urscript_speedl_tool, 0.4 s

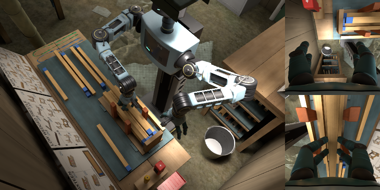R -23 1181 606, 0 100 0, -78 0 -63, 19, tips 19 -17 131, 19 18 131, -19 18 131, -19 -17 131. L 200 1042 437, 0 100 0, -60 0 80, 112, tips 19 66 131, 19 -66 131, -19 -66 131, -19 66 131. Base. Camera 1414, 4 87 50, 100 -5 0

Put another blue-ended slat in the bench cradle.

speedl(in_tool([-0.002, 0.001, 0.133, 0.00, -0.01, -0.02]), a=5) # right
rq_move(247) # right
set_thumb([0.000, 0.000, 0.000]) # right
set_index([0.000, 0.000, 0.000]) # right
set_middle([0.000, 0.000, 0.000]) # right
set_ring([0.000, 0.000, 0.000]) # right
speedl(in_tool([0.000, 0.000, 0.000, 0.00, 0.00, 0.00]), a=5) # left
rq_move(0) # left
set_thumb([0.000, 0.000, 0.000]) # left
set_index([0.000, 0.000, 0.000]) # left
set_middle([0.000, 0.000, 0.000]) # left
set_ring([0.000, 0.000, 0.000]) # left
set_base([0.000, 0.000, 0.000])
